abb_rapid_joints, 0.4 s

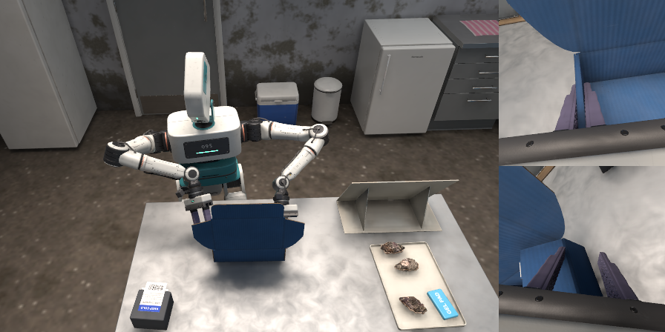R joints 123 25 -116 118 -117 63 -27, 535 -53 88, 70 11 -70, -51 -61 -60, 62. L joints 109 62 -121 118 33 -43 78, 602 251 39, 82 -13 -56, -16 -99 0, 10. Torso joints 203. Base. Camera 1539 -30 1333, -74 12 -66, 17 98 -2
T_ROB_R: MoveAbsJ [122.6,25.0,-116.0,118.3,-117.5,63.2,-26.5], vmax, fine, tool0;
T_ROB_R: g_MoveTo 61.8;
T_ROB_L: MoveAbsJ [108.7,61.8,-121.0,118.2,33.4,-43.4,77.7], vmax, fine, tool0;
T_ROB_L: g_MoveTo 9.6;
Set_torso [203.3];
Set_base [0.0,0.0,0.0];

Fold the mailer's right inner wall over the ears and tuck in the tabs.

T_ROB_R: MoveAbsJ [122.3,12.7,-117.1,109.7,-114.4,65.6,-36.6], vmax, fine, tool0;
T_ROB_R: g_MoveTo 61.7;
T_ROB_L: MoveAbsJ [106.9,62.3,-120.7,118.4,29.4,-43.0,80.0], vmax, fine, tool0;
T_ROB_L: g_MoveTo 8.9;
